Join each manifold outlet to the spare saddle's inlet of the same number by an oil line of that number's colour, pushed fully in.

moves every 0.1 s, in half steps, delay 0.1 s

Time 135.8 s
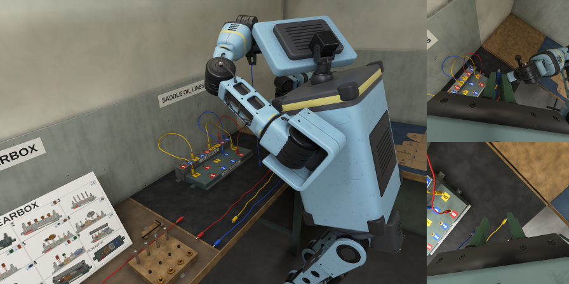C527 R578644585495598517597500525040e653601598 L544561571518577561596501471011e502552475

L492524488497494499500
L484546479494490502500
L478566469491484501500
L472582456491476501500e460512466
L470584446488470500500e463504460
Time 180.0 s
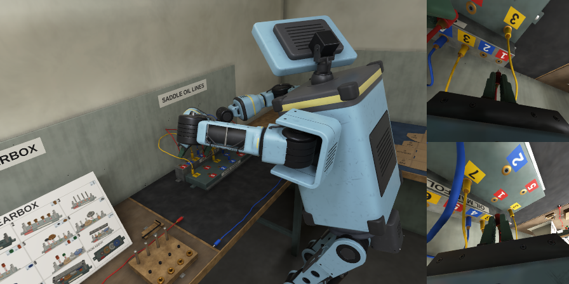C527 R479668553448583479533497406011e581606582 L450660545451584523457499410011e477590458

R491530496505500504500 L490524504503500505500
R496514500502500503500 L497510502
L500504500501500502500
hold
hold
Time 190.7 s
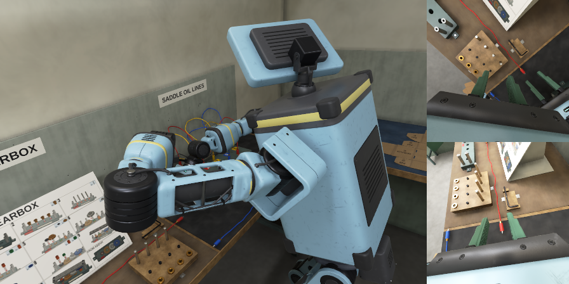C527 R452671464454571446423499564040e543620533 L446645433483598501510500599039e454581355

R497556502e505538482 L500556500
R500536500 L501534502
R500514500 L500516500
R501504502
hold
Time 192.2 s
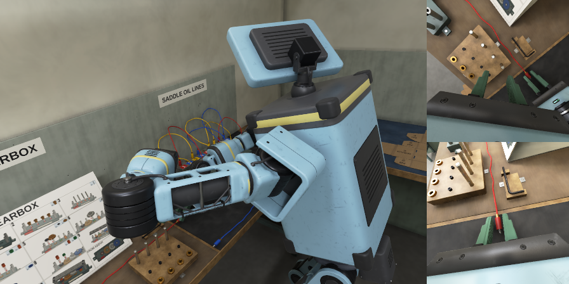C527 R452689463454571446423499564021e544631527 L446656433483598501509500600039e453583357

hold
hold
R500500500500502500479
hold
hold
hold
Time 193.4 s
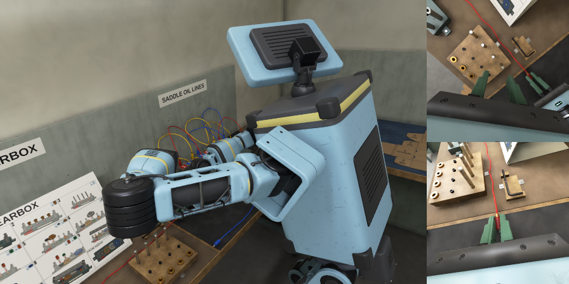C527 R452683463453571447424499565011e543626530 L446655433483598501509500600039e453583357

R502468499499498498500e496478509
R500486500e499492506
R500494500500500500500
hold
hold
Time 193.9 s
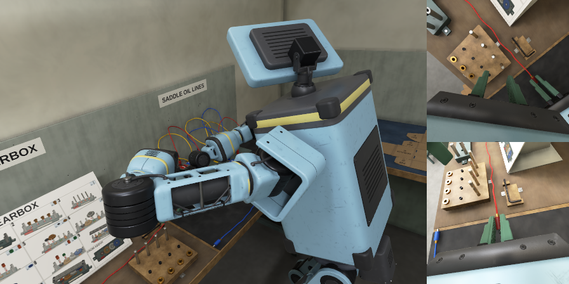C527 R452677463454571446424499564011e543623531 L446656433483598501509500600039e453583357

hold
R506502510
R516500521
R532500539
R548498553
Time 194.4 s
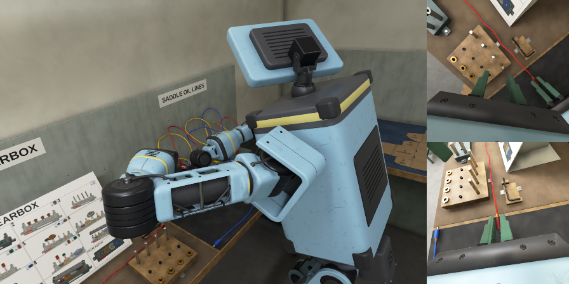C527 R454677466454571446424499564011e546623536 L446656433483598501509500600039e453583356

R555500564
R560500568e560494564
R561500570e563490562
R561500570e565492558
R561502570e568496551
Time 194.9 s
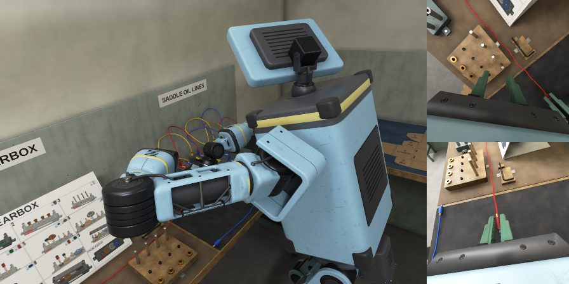C527 R469677484454571447424499565011e562622553 L446655433483598501509500600039e453583357

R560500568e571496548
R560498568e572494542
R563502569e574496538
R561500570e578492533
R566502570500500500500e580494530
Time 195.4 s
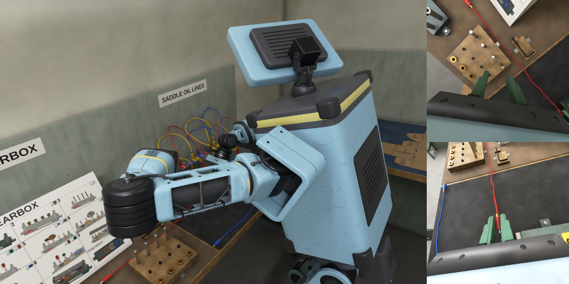C527 R486677503454571446424499565013e582621564 L446656433483598501509500600039e453583357

R569500568e584492527
R573504567e585492522
R574502569e586488516
R579502568
R584504565
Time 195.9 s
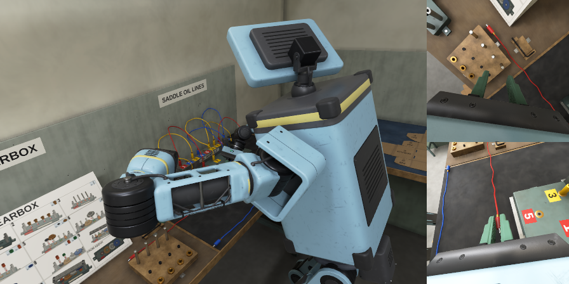C527 R503677520454571447424499565011e601618569 L446655433483598501509500600039e453583356

R586504564
R587504563
R589504562
R592504563500500500500
R592504563
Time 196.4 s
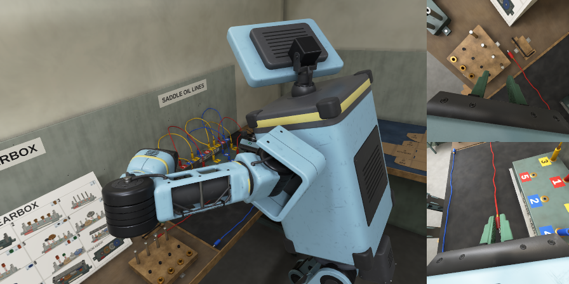C527 R529678539454571446424499565011e630613568 L446656433483598501509500600039e453583357

R592506563
R585510560
R561530544
R535550525e503504498
R514548510
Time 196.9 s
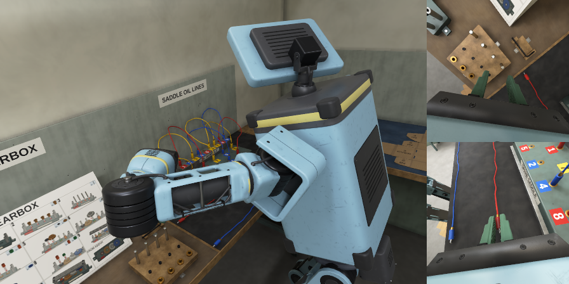C527 R550683553454570446424499565011e642610565 L446655433483598501509500600039e453583357

R503532505 L500500500
R500518500
R500508500500502500515
R500506500502502499500
hold
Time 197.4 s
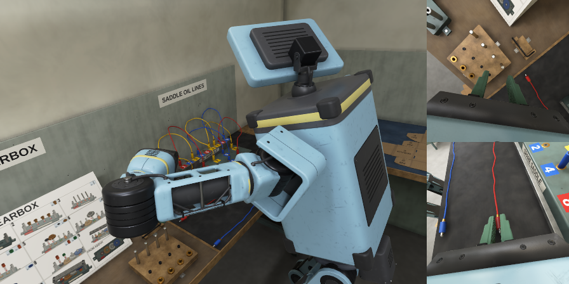C527 R551689554453570446424499565012e641611565 L446655432483598501509500600039e453583357

hold
hold
R499500498
hold
R500492500
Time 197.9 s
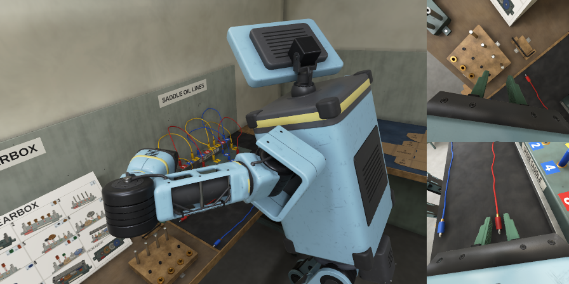C527 R551689554453571447424499565026e641611565 L446655433483598501509500600039e453583357

R500486500500500500507
R500474500
R500468500500500500507
R500470500
R500480500
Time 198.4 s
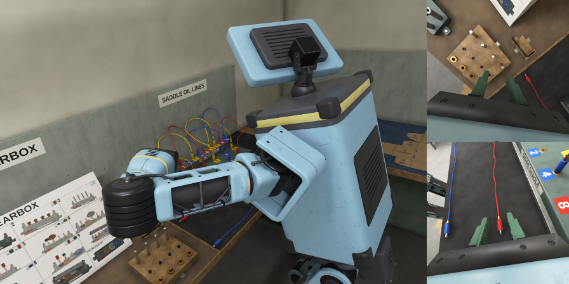C527 R551684554453571447424499565040e643609564 L446655433483598501509500600039e453583357

hold
R500498500
hold
hold
R502500499500496500500 L500502504501498502500
R502500499503492501500 L502506511499494506500
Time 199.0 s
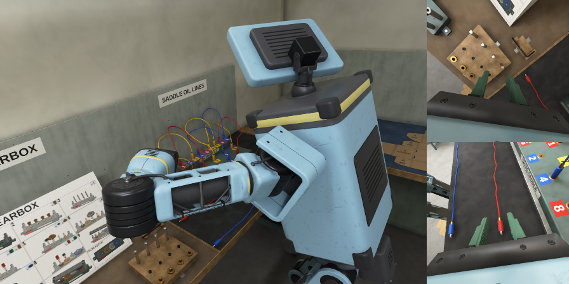C527 R551682554454571447424499565040e643608564 L446656433483598501509500600039e453583357

R500498500508486502500 L505510523496490509500
R502496499512478500500 L508514531494484516500
R501496497514472500500 L509518540492480521500
R502496496517470501500 L512522545492476521500
R502496496517468501500 L511522547492474524500
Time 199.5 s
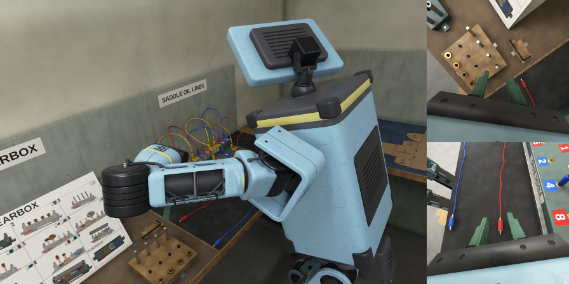C527 R551681553463576446413493550040e640609566 L448659440470595494495505600039e447581376

R503494498517466501500 L511522547492474524500
R503496498517466501500 L511522547492476524500
R502494499517468501500 L513520546492476524500
R502494499517468501500 L513520546492474524500
R502496499517468501500e481494507 L514520548492474524500e518518614
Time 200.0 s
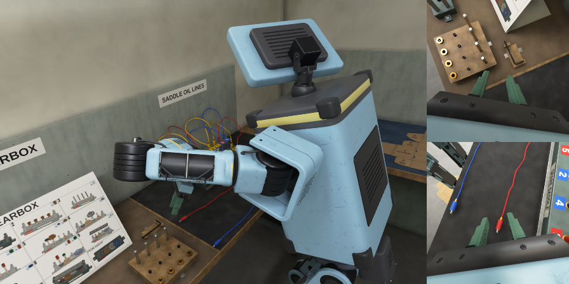C527 R552680553478584450403486519040e636609567 L451665453453585478470509595039e446584407

R502496499517468501500 L514520548492476524500
R502494499517466501500 L513520546492476524500
R502494499516466499500 L514522541491476523500
R502494499516468499500 L513524535492476521500
R503496501517468501500 L508528523492478521500
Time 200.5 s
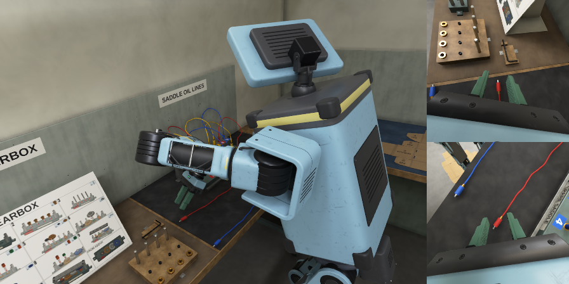C527 R553678552492591459402485486040e631608569 L455671465443571459447507585039e454592433

R503496501517468501500 L504532514494480520500
R502496499516466499500 L503534505495482518500
R500496500515466498500 L500534500495486515500
R500496500514466496500 L499526498496490512500
R502496499512466497500 L499516498497494507500
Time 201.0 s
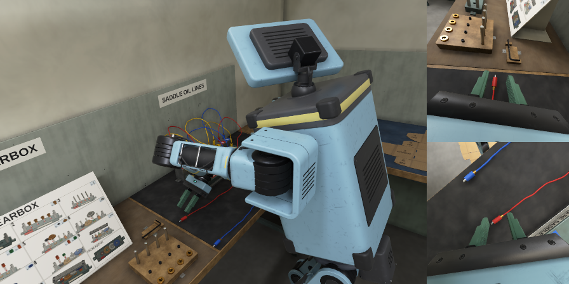C527 R553677553502596471410489458040e628608570 L456678468441560446434501575039e459601441

R503498501512466497500 L501506497499496503500
R503500501513466494500e475494506 L501502497
R500498500512464492500
R501498502510464494500
R501500502509466492500
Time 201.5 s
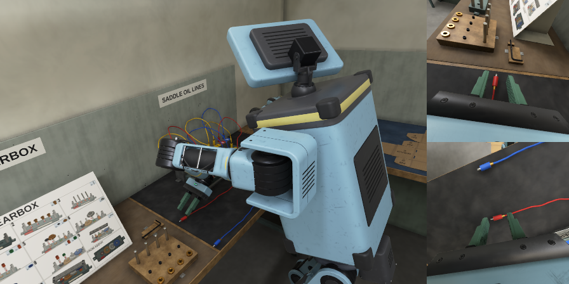C527 R553676553513598485428499430040e621607571 L456681468441557444431500572039e461604443

R503502501508466490500
R500502500508466490500
R501500502508466490500
R501502502509466487500
R503502501508466486500
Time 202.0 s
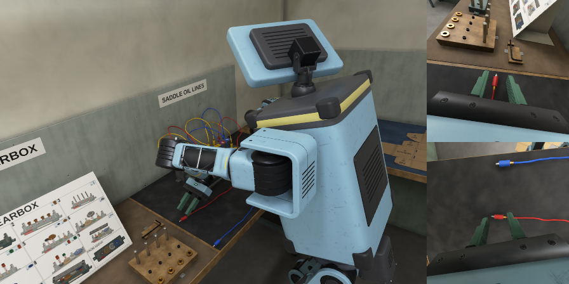C527 R554677553524597498454510412040e614608572 L456681468441558444431500572039e461603443

R501502502505466485500
R500504500505466485500
R501504502506468484500e464498499
R501504502505468482500
R501504502505468482500
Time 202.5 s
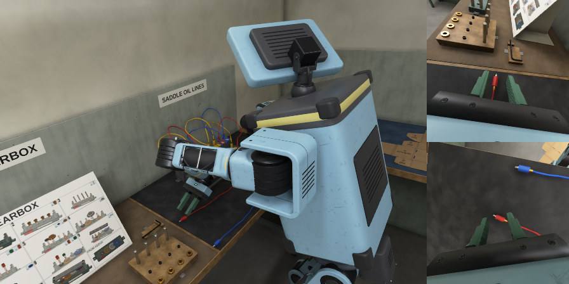C527 R554678553535593513486519403040e606609572 L456681468441558444431500572039e461603443

R502506499503468482500e463492498
R501504502503470482500e458480498
R499504503504470481500e456476497
R498506501504468481500e455478496 L500502500
R498504501505468482500e454476494
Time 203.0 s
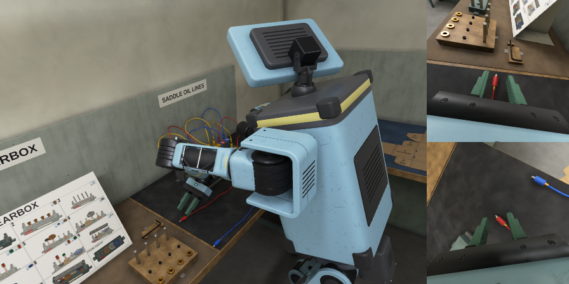C527 R554679554545584530522522405040e592605571 L456681468441558444431500572039e461603443

R499504503505468482500e455476493
R499504503504468481500
R498504501503468482500
R498504501503468482500
R498504501504470481500
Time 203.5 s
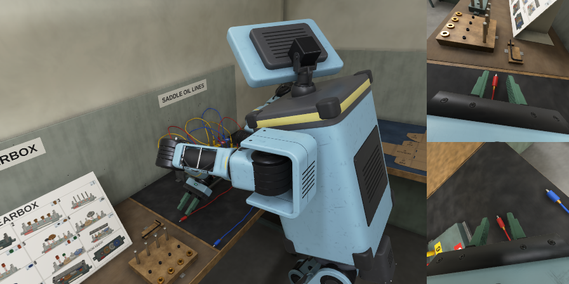C527 R554680555547575547553519417040e583602569 L456681468441558444431500572039e461604443

R498504501504468481500
R498504501504468481500
R497504502505468482500e469496489
R494504502504468483500
R496504500504470483500
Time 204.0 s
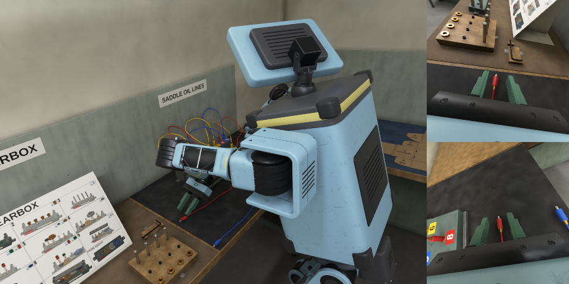C527 R553681555543564564577511438040e574602565 L456681468441558444431500572039e461604443

R497504502504474483500
R498504501503476486500
R498502501502482489500
R497502499501490494500
R500500500501496497500
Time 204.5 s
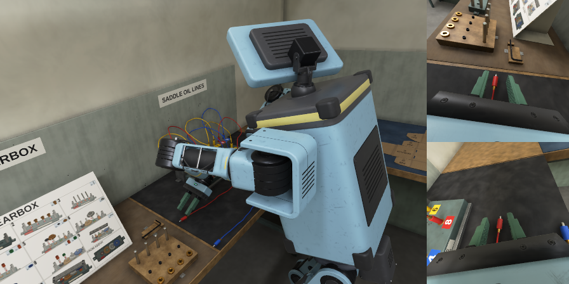C527 R553682555536558573589502455040e571603564 L456681468441558444431500572039e461604443

R500500500
hold
hold
R501506502500502500494 L499504498500500500492
R501510502500504500486 L499508498500500500482
